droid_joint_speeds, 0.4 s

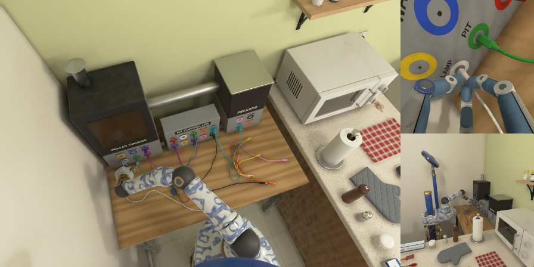R joints -21 74 48 72 -114 60 -72, 639 417 60, 75 1 -66, -66 1 -75, 6, tips 0 -16 146, 7 4 144, -8 3 144. Torso joints 587. Base. Camera 10 180 1335, 47 -15 -87, -32 -95 -1

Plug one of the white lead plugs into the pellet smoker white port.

[0.00, 0.00, 0.00, 0.00, 0.00, 0.00, 0.00, 0.91, 0.000, 0.000, 0.000, 0.013, 0.007, 0.024, -0.009, 0.000, 0.022, 0.000, 0.000, 0.000, 0.000]
